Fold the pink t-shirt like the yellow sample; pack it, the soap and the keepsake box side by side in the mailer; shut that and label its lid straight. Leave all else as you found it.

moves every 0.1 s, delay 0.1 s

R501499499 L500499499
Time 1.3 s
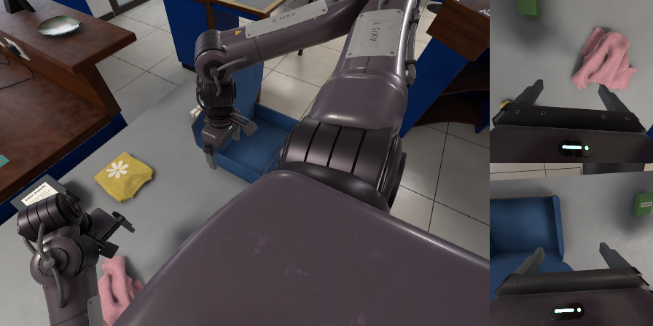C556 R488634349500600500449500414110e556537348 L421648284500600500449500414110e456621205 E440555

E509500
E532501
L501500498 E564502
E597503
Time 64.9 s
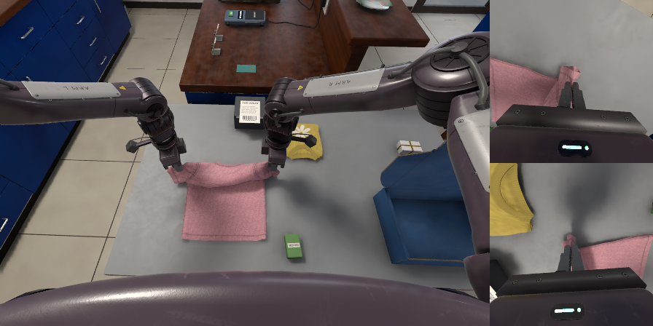C558 R526663346500600496490496401003e571548308 L449663346504600497474504597003e408550299 E500557

R501518516503500500500 L501517516503497502500
R500517514502500500500 L501516514502498502500
R500514512 L500514512
R501510508 L500511508
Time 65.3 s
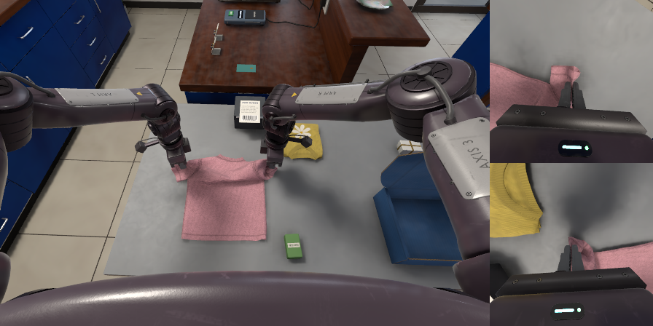C558 R526670353500600499490499401003e567556308 L449670353501600499471501596003e415555302 E500557

R500507505 L500507505
R501503502501500500500 L501502502
hold
L500499498
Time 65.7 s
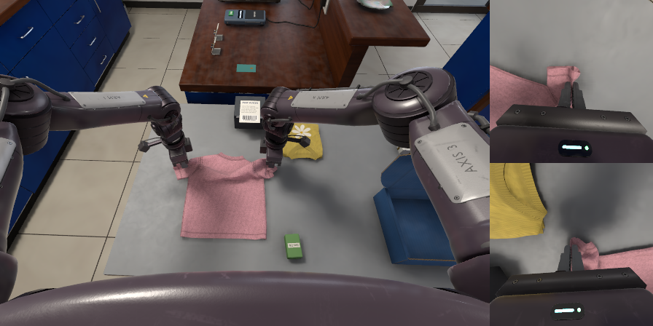C558 R526674356500600500490500401003e564560307 L449674356500600500471500596003e419558303 E500557

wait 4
R501500498
hold
hold
R501499499
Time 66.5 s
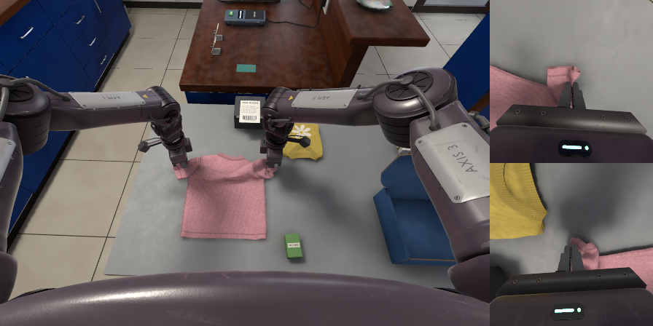C558 R526674356500600500490500401003e564560308 L449674356500600500471500596003e419558303 E500557

hold
Re500509498
Re503517497
Re505521495
Re503521495
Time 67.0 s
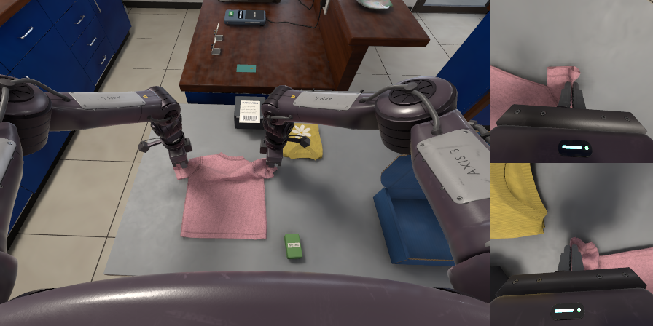C558 R526674356500600500490500401003e566563307 L449674356500600500471500596003e419559303 E500557

Re501521495
Re501520494
Re499520494
Re499519493
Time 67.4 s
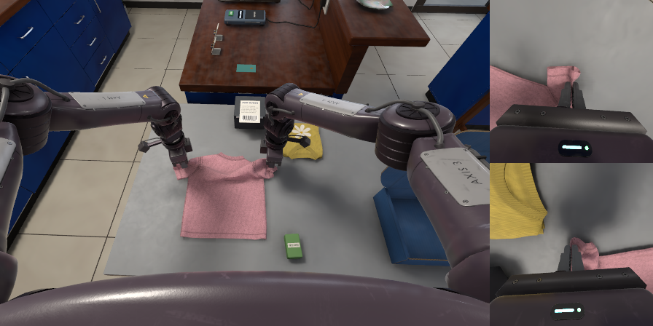C558 R526674356500600500490500401003e569571305 L449674356500600500471500596003e419559303 E500557

Re498518493
Re496518493
R500499499e495516493
Re494516493
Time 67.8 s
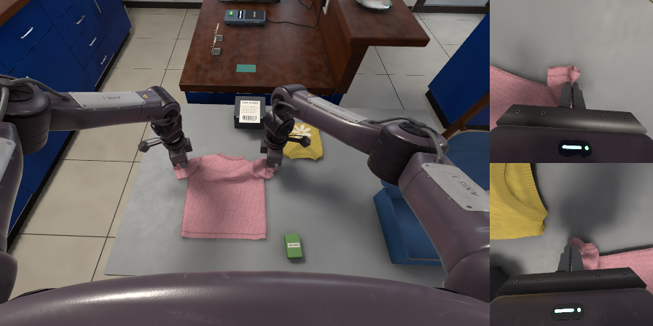C558 R526674356500600500490500401003e570580301 L449674356500600500471500596003e419559303 E500557

Re494516492
Re494516492
Re494515492
Re493514492
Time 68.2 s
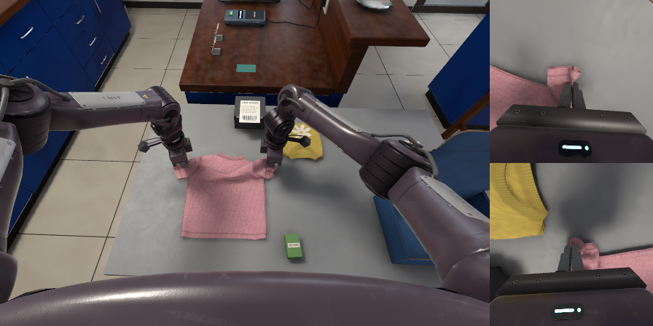C558 R526674356500600500490500401003e569587298 L449674356500600500471500596003e419559303 E500557

Re491518489
Re488524485
Re485531480
Re486525483
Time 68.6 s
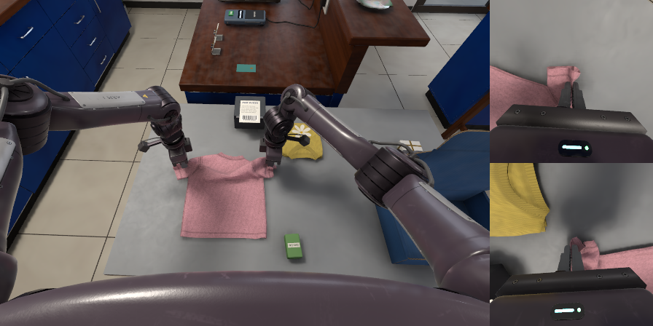C558 R525674356500600500490500400003e567590296 L449674356500600500471500596003e419558303 E500557

Re487519485
Re489515488
Re490512490
Re490512489
